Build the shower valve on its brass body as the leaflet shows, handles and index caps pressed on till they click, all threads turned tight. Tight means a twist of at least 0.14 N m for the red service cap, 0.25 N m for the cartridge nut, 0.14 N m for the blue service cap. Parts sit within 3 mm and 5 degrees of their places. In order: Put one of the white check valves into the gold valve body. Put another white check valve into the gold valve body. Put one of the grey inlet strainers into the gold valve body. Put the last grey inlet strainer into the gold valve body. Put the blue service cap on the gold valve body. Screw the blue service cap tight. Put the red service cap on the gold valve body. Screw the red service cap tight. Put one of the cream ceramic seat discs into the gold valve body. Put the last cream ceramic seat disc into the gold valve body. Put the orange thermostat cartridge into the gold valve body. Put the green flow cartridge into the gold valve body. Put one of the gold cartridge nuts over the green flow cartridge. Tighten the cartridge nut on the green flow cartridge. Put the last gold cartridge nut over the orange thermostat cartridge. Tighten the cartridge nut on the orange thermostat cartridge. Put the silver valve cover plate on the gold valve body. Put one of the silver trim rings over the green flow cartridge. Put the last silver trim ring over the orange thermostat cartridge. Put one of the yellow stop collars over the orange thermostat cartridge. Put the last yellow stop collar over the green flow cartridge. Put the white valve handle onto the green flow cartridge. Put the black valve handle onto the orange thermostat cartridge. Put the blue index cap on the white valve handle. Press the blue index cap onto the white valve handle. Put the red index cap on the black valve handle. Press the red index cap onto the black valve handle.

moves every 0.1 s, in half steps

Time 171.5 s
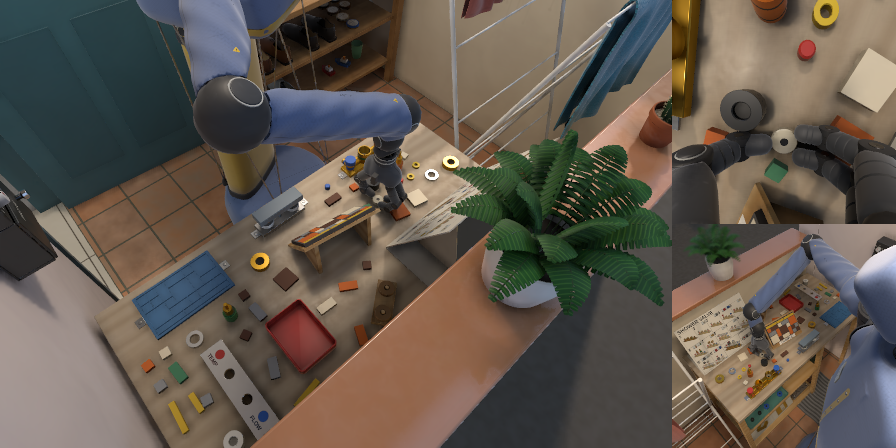C556 R537749437499600500580500440023t500475658i515521660m485520659e463611378

hold
Rm500496499
R498494502
R498478504
R501458508500498500500t500505499i500495499m500496499
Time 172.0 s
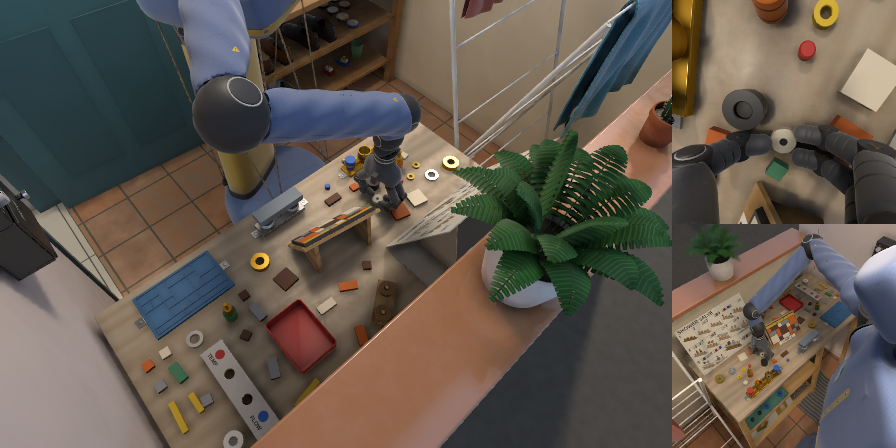C556 R536747437499600500580500441023t500475658i515520660m485520660e462610378

R501440518500478500500
R502434532500454500500
R505444542502430502500e524470502
R503460546502416504500e534474506
R505472550500410502500e541482509
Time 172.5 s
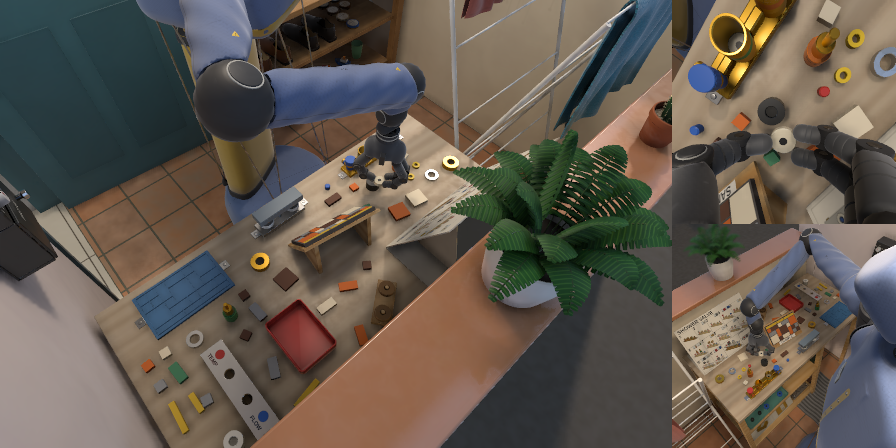C556 R537734445499600500599501484022t500475659i515520661m485519660e466603378

R505478552500408502500
R504484556500406502500
R504486556500408502500e547496515
R504490558500406502500e553494519
R504494558500406502500e555492521
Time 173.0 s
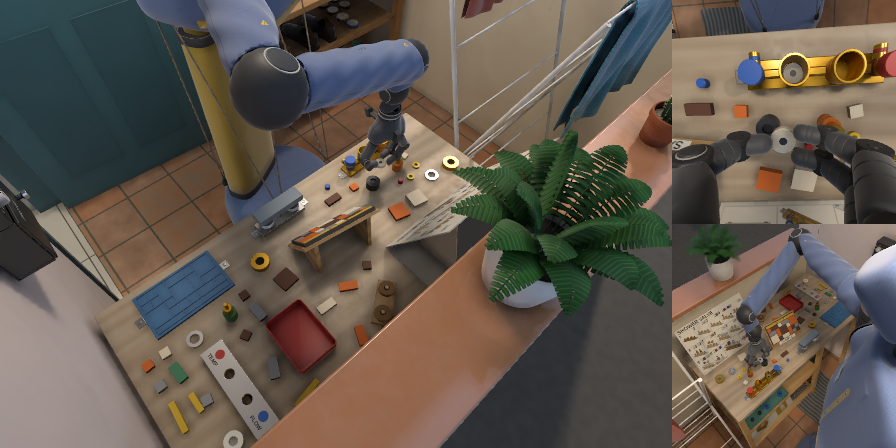C556 R538730459499600498577502564022t500475659i515520661m485519660e480601382

R504498558500408502500
R504498558500408502500
R504498556500408502500t500506497e552498523
R502498556500408500500
R504498558500406500500
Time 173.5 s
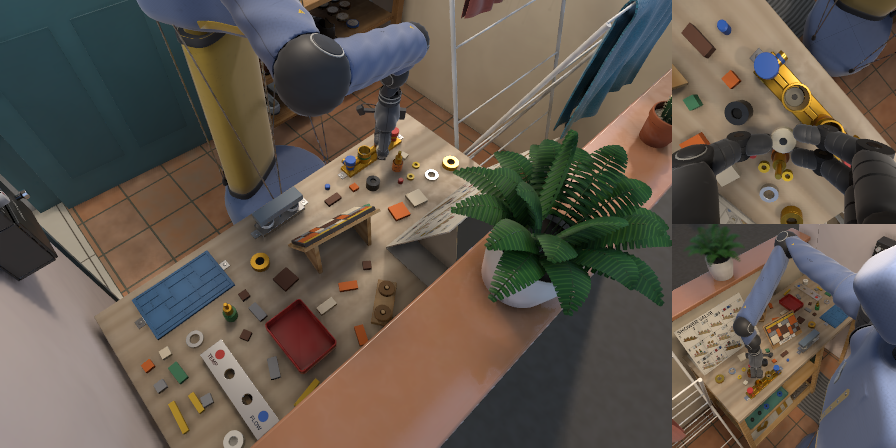C556 R539730474499600497502503600022t500475659i515520661m485519660e495601389

R504500556500410500500e548502529
R503502552500416500500e542500523
R503504546500428498500e531506520
R501508540500450500500e527512518
R500508534500472500500e521514515
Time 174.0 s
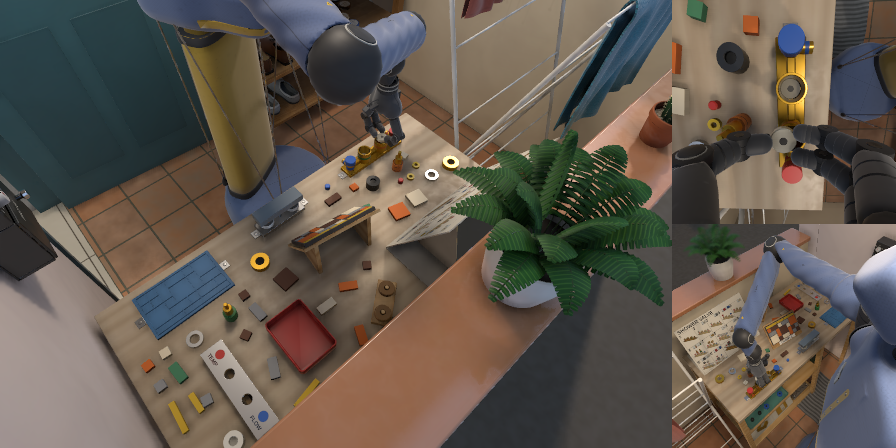C556 R540732486502600497438504578022t500475659i515520661m485520660e507602396

R500510524500486500500e512510507
R499510512
R498508506
hold
hold
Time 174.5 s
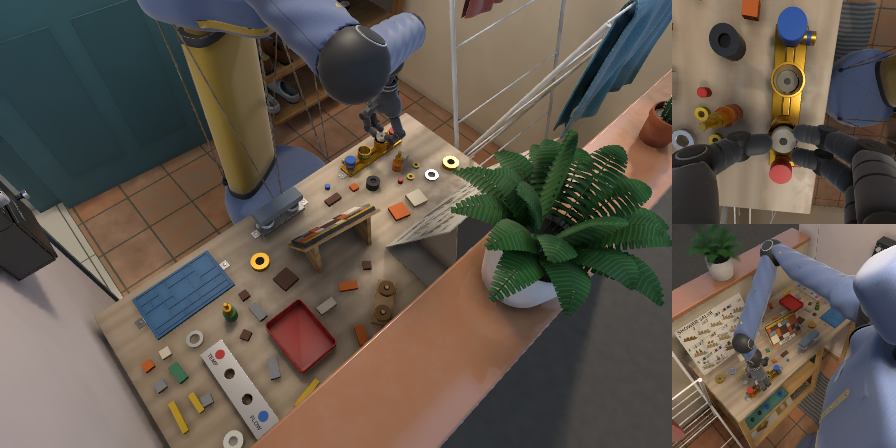C556 R540734489502600497433504574022t500475659i515520661m485520660e510604398

hold
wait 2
R500498502500500498500
R500500502
R498504502
R498506502
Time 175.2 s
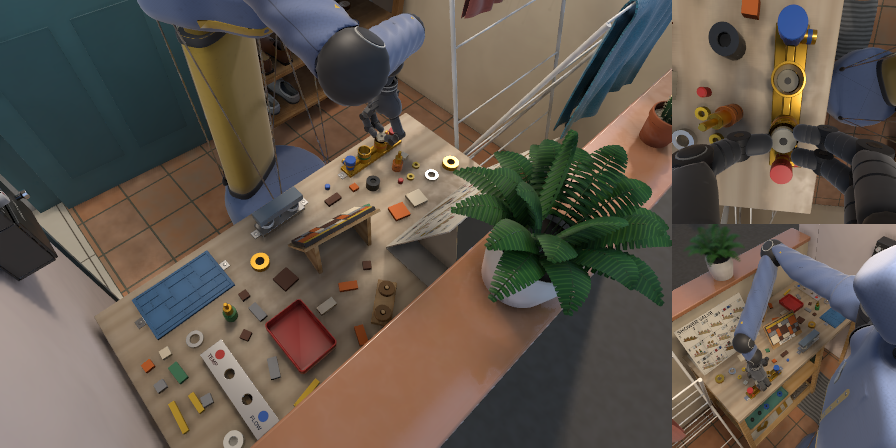C556 R541735489503600497433504574022t500475659i515520661m485520660e510604398

R500508502
R500508502
hold
R498494502
hold
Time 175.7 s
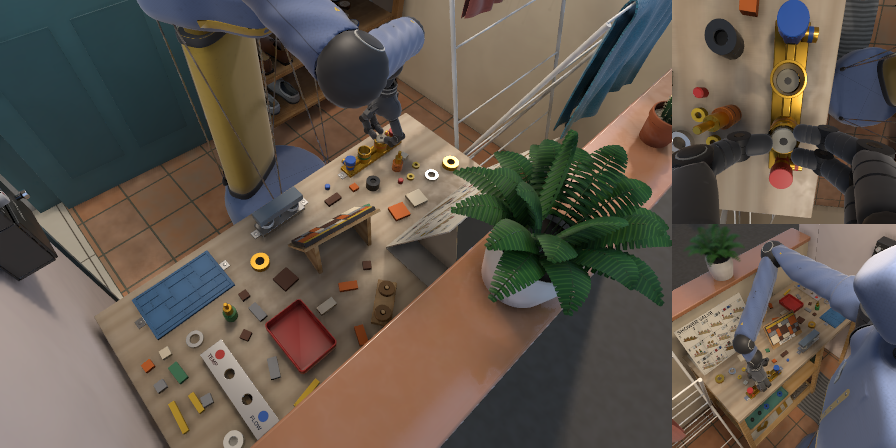C556 R541736489503600497433504574022t500475659i515520661m485520660e510605398

hold
hold
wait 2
R500496504t500503499i500498499m500498500
Rt500499500i500499500m500499500
Rt500498500i500502500m500502500
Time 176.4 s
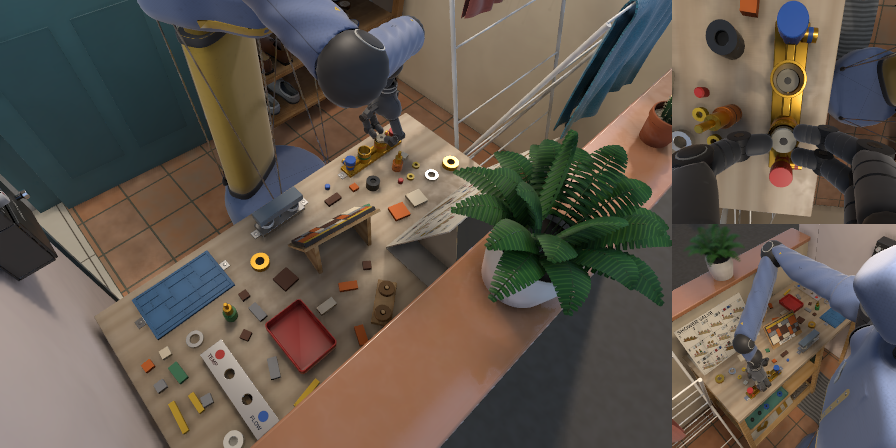C556 R541736489503600497433504574022t500475659i515520661m485520661e510605398

R498494502t500497500i500503500m500503500
R498484502t500495500i500507500m500507500
R500472502i500508500m500508500
R500454502
R498442502500500500500i500503500
